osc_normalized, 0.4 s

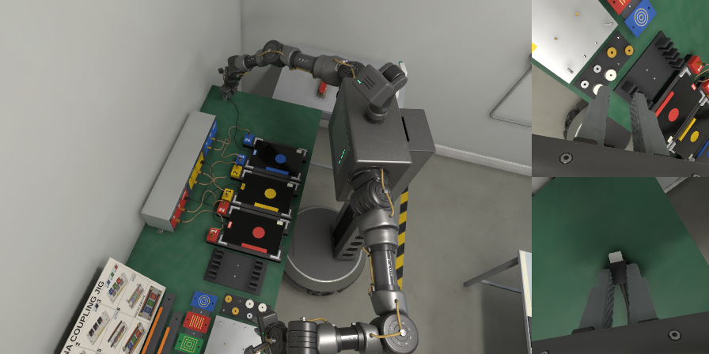R 591 -618 14, 20 -15 -97, -59 -81 0, 15. L 408 587 284, 35 -33 -88, 23 -88 42, 22. Base. Camera 440 757 1475, -4 -51 -86, -100 0 5

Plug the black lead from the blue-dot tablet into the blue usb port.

[-0.028, 0.353, 0.277, -0.003, -0.001, 0.126, 1.00, 0.000, 0.000, 0.000, 0.000, 0.000, 0.000, 0.60, 0.000, 0.000, 0.000]
